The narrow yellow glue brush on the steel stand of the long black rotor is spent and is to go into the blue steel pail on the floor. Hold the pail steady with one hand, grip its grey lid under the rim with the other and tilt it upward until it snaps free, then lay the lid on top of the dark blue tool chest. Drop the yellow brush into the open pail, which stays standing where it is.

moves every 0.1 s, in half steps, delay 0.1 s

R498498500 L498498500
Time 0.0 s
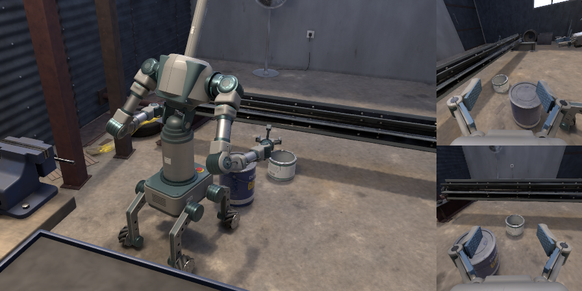C528 R572730707525517595597499475096e504705599 L463720770599508513511516402096e373710692

E510500
E534500
R500496498 E567500
E599500
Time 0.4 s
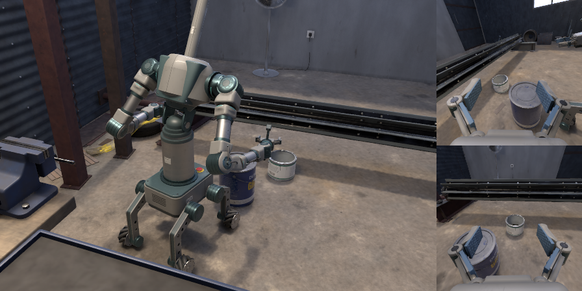C528 R572730707525517595597499475096e504705599 L463720770599508513511516402096e373710692

E621500
E628500
E619500
E593500
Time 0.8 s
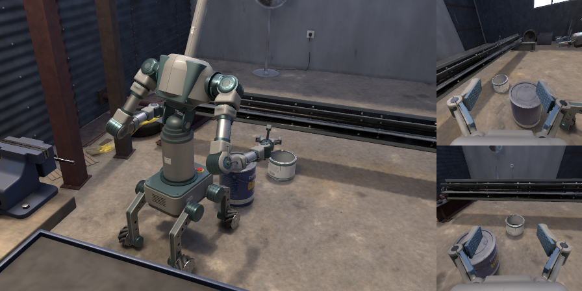C528 R572730707525517595597499475096e504705599 L463720770599508513511516402096e373710692

E558500
hold
hold
hold
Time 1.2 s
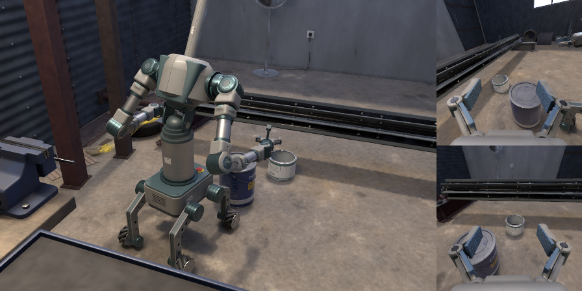C528 R572730707525517595597499475096e504705599 L463720770599508513511516402096e373710692

hold
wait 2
R486504508492496499491 L504512492508504501486
R470514516482492495482 L508530487518510502471
R454520522475488493500e554474469 L513546484527516503500
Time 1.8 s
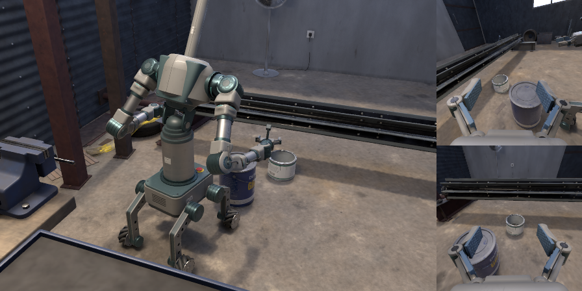C528 R571731707524519595597498476095e506704598 L463721770599508512510518402094e373710692

R446522528471486493500e518500497 L515556480531518505500
R441524531467486491491e473530531 L517564476535520508486
R429534538456482489500 L521580471543524506500
R417542546448478488489 L526596467552530508479
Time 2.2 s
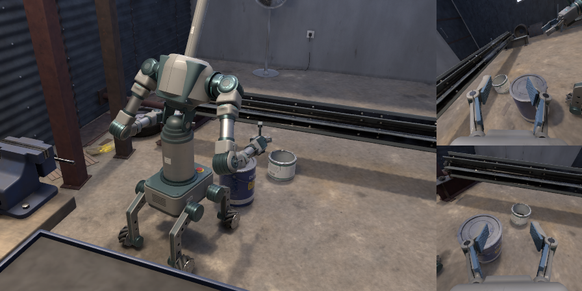C528 R560736713516537591598488487071e509704597 L466734766599511501497540408059e377713695

R414546548443478489500 L526604464556532510500
R411546547442476487490 L525606463557532512479
R411544547442476487500e483552602 L527606462557532512500
R411542547442476487490e491548606 L528604463558532510479
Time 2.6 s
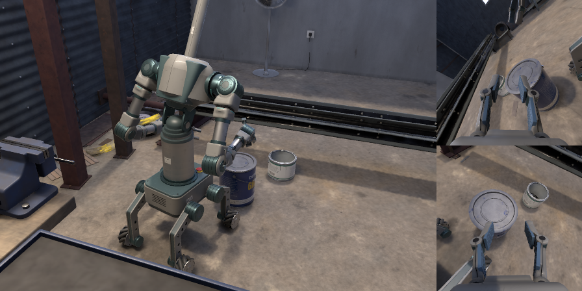C528 R541747724508569572597479510052e497717616 L472756758597521485474571434030e382719701

R410544546443476488500e493542615 L528606463558532510500
R412544545443476488492e492536618 L526606464557532512484
R414544545445476487500e492526621 L529604465557532511500
R419544545448476488500e493516615 L532600465554530511500
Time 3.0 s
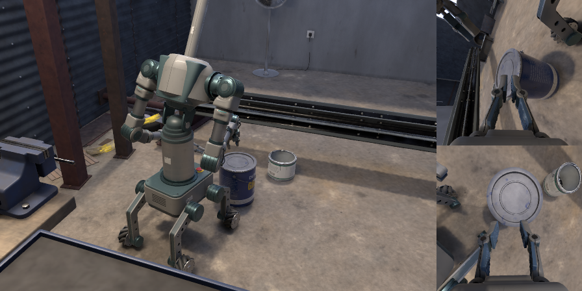C528 R522757734506592538591479536036e494725639 L478780750589537474457587477001e388723707

R436548535457480491500e497506593 L536588465543522509500
R458556524471486493500e500502563 L542574466532516507500
R480564514484494499500e505502531 L548558467518508505500
R497566507 L551544472507504503500
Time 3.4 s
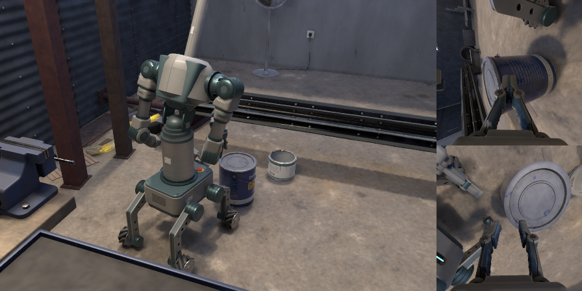C528 R508768742511599509583486554036e493727658 L486800743582551472451586513000e398726709

R504552502501500502500 L541528479
R504534499 L527516486
R504514499 L511506492
hold
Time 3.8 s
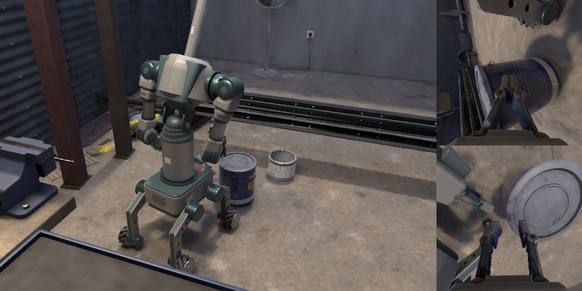C528 R507780743510599506583488555036e494728660 L494808739580553472450585517000e407728710

hold
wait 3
L500496500
R499494498 L500494500
hold
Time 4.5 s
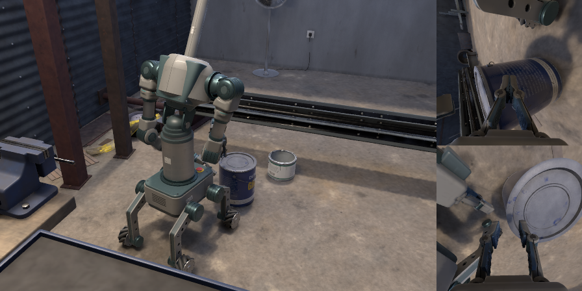C528 R508780743510599507583488555036e494728659 L495808738580553473450585517000e407728710

hold
hold
R502504499 L507500500
R502512499 L516504501
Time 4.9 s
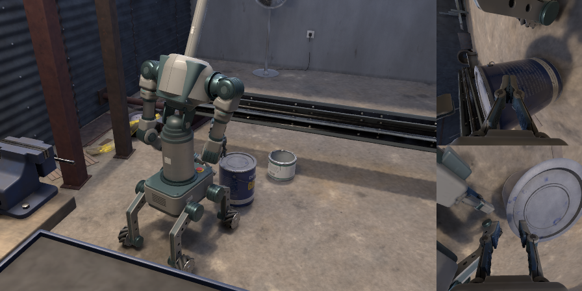C528 R508780743510599507583488555036e494728659 L495808738580553472450585517000e407728710

R503524498 L526508502500498500500
R505532497 L533510501
R506534498 L534506503
R504534499e515504504 L527502508
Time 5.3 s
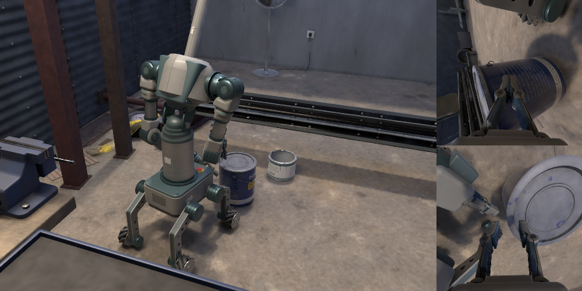C528 R508785743510599507583488555036e495728659 L500810739581553473450585516000e411729712

R503528500500498500500 L520500508
R503522500 L515498507
R503516500 L511498505
R502510499 L510496508
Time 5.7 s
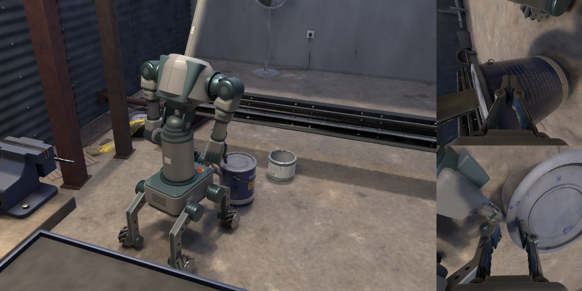C528 R509792743510599507582488555036e497728660 L504811740580553473450585516000e415730714

R502504499
hold
hold
hold
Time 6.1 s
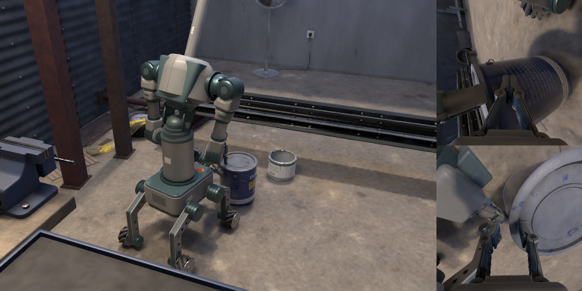C528 R509794743510599507582488555036e497728660 L505811741580553473449585516000e416730715

R500500500
R500504500
R500508500
R500508500
R499496498 L500498500500500500500
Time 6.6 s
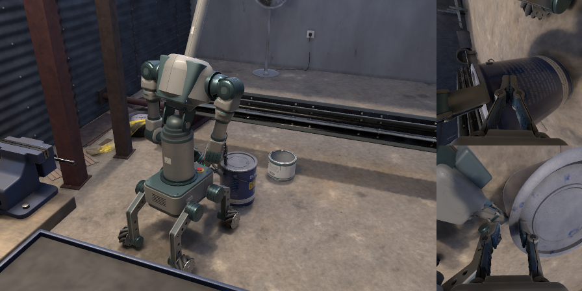C528 R510795743510599507582488555036e497728660 L505811741580553473449585516000e416730715

R499496498
hold
L500496500
hold
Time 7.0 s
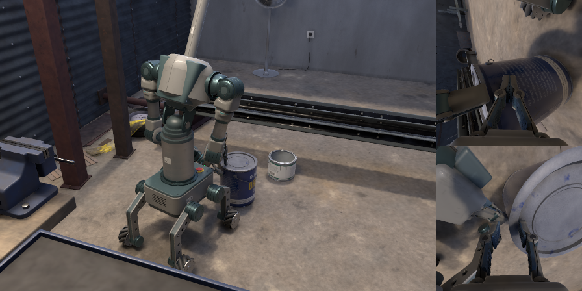C528 R509795743510599507582488555036e497728660 L505811741580553473449585516000e416730715

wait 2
R500496500500500500464
hold
R499496498
hold
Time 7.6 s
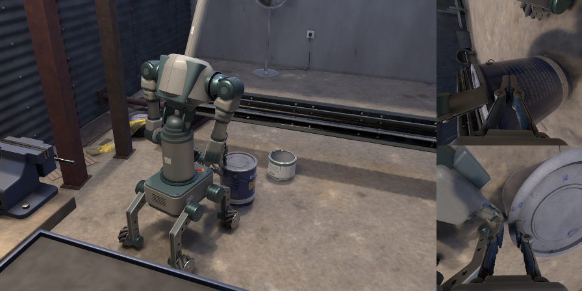C528 R510795743510599507582488555012e497728661 L505811741580553473449585516000e416730715

hold
hold
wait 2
R500496500500500500536
R500492500
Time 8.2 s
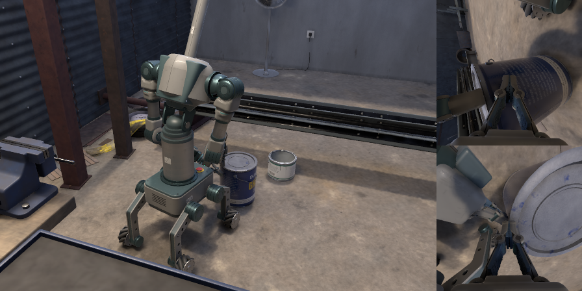C528 R509795743510599507582488555000e497728660 L505811741580553473449585516000e416730715

R508492504
R513494508
hold
R504498502
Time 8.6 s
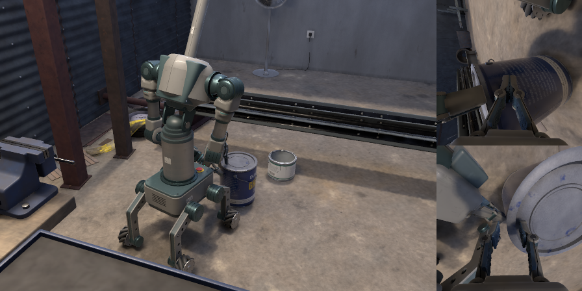C528 R511794744510599506582488556036e497728661 L505811741580553473449585516000e416730715

hold
hold
hold
R500502500
R500506500
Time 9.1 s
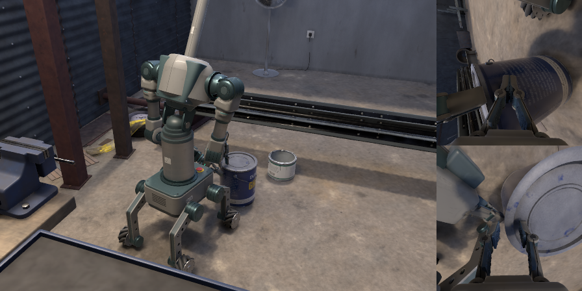C528 R511794744510599507582488555036e498728662 L505811741580553473449585516000e416730715

R502508499
R502508499
R501510502
R500496500
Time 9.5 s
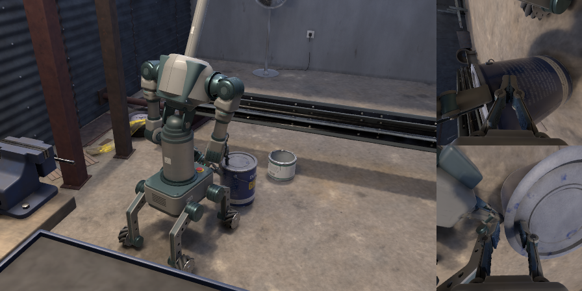C528 R512796744510599507582488555036e498729662 L505811741580553473449585516000e416730715

hold
hold
hold
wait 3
R499496498500500500464
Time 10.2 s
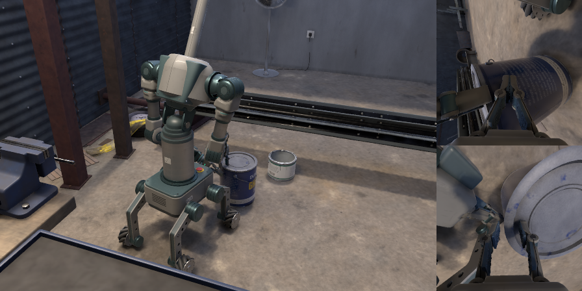C528 R512796744510599507582488555036e498728662 L505811741580553473449585516000e416730715

hold
hold
hold
hold
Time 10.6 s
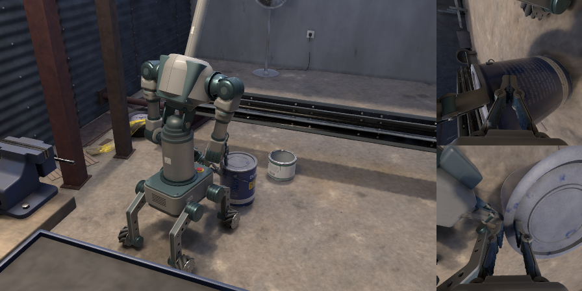C528 R512796744510599507582488555020e498728662 L505811741580553473449585516000e416730715

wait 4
L503496500
R496496498 L505496504
R496494498 L507496503
R494490495 L507496503
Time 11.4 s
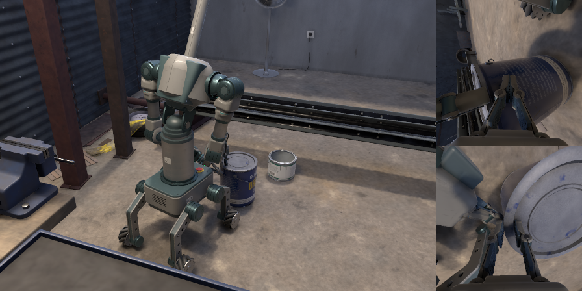C528 R512796744510599507582488555020e498728662 L505811742580553473449585516000e416730716

R491488494
R488484494
R485480493500502503500
R487482492498502504500
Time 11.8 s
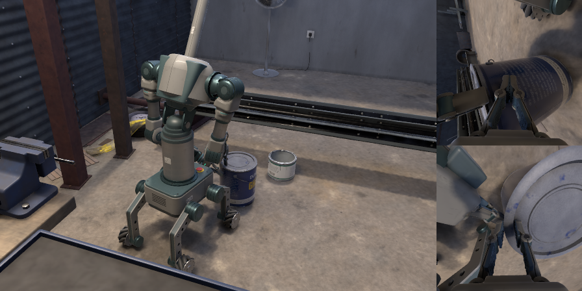C528 R511795744510599507582488556020e497728661 L505811741580553472449585516000e416730715

R490486492496500505500 L505498504
R492488496496500505500
R495490496498500504500
R499492498
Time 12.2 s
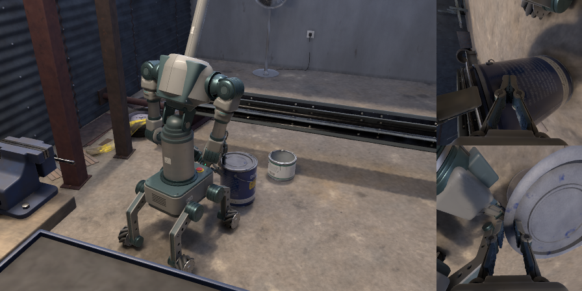C528 R508792742506600504583493555020e496728661 L506811742580553473450585516000e417730716

hold
hold
hold
R499490498
R499484498 L497496502
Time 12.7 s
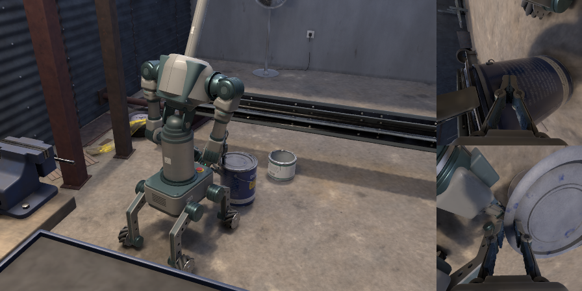C528 R508792742505600504583494555020e496728661 L506811742580553473450585516000e417730716

R500476500 L483488504
R500468500 L470480509500498500510
R500464500 L453468513501496502507
R500462500e502500503 L447454525500492503510
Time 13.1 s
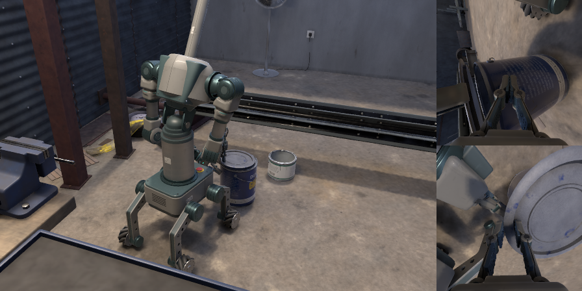C528 R508788742505600504583494555020e495728661 L503809743580553473449585516000e413730715

R504462502500500497500 L452438546497482507500
R506462505 L462422568495472511509
R510464515 L472410583494464516500
R516464523503500498500 L480404594493458517505e490494478
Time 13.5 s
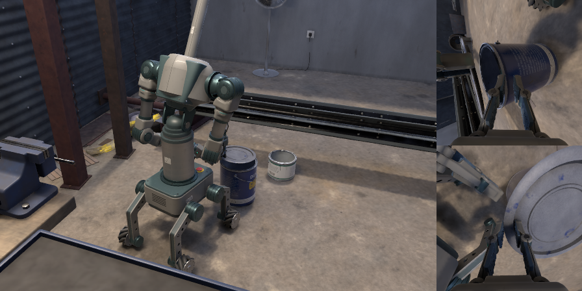C528 R509779743506600504583493556020e494728661 L492794754580558485442581506015e401727710

R521464530504500495500 L483402597494454519500e514500478
R523466533 L483402597494452519506e529504485
R524466534502500496500 L481400599494452519500e542508497
R527464535504500495500 L483398597493454517505e557512511
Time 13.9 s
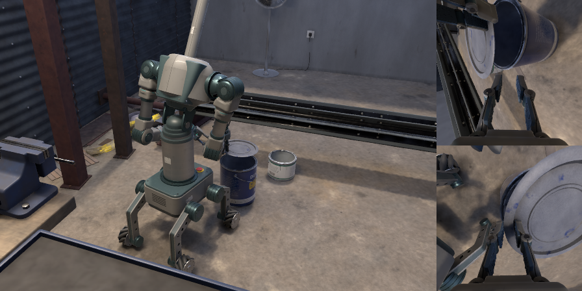C528 R513773749508600505583491555020e496728668 L489776772574567504435574484027e402727706

R526464533504500495500 L482400596493454517500
R524466534504500495500 L482400596494454519506
R524466534 L482398596494452519500
R526464533504500495500e522494538 L483398595494452519505
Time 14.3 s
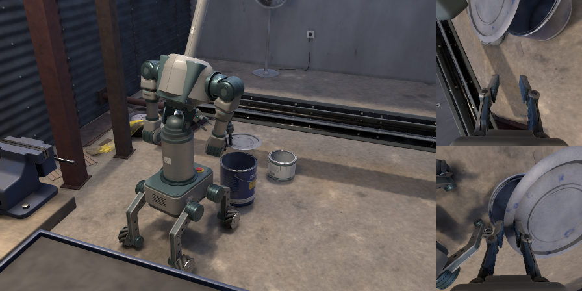C528 R518766758511599507582487555020e499727675 L484752795559577525436563456038e414729711

R526464533504500495500e524494537 L483398595494454519500
R526466533504500495500e522492538 L485398594494454519503
R523466533e518492539 L484402589493456517500
R521468530502500496500e515492536 L486408581494460516500
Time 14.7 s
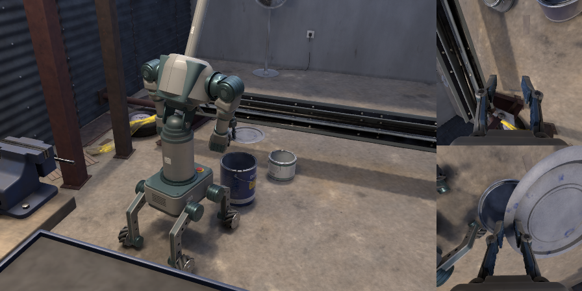C528 R524759765513599508582485555020e503726683 L480731816537585538448553433046e431729731

R515476521e513492525 L490428563496470512500
R512482514503500498500 L494450541499480508500
R506488505503500498500 L495472518499490506500
hold
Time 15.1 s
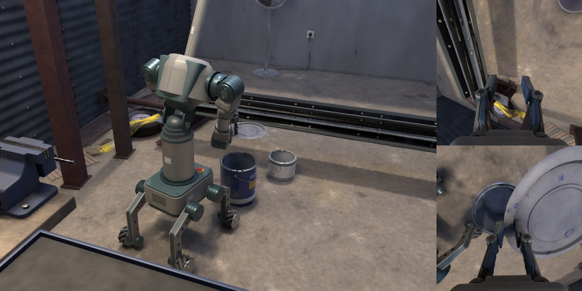C528 R527755770514599509582483555020e505724689 L478718828523588541458547422046e441723750

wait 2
L502496499
hold
Re518502502
Re550506499
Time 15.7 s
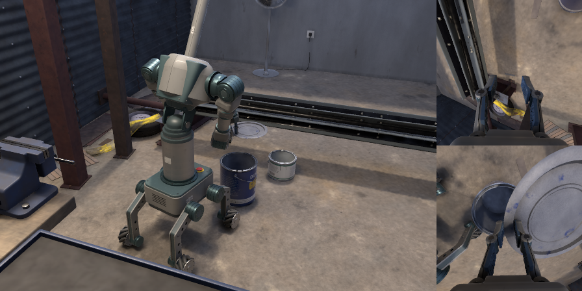C528 R527755770514598510582483555020e505724689 L478718828522589541458546422046e442722751

Re572504498
R500498497e578500499
Re579496501
R508490497e562494505
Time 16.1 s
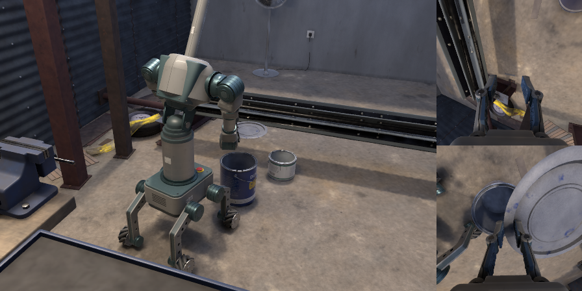C528 R527755770515598510582482555020e518725688 L478718828522589541458546422046e442722751

R522474500e538492510
R542450500503502500500e530490515
R562428501503504498500e537484521
R564422501503504498500e553478524
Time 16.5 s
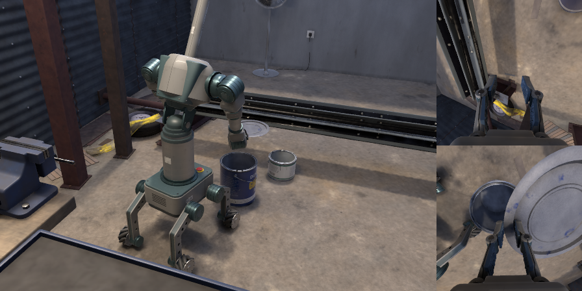C528 R531750770514598510582482554020e528724690 L478718828522589541458546422046e442723751

R559430500503504498500e610460518
R555440498502504496500e640444512
R560438495500504497500e635432508
R570422492502504499500e623422505
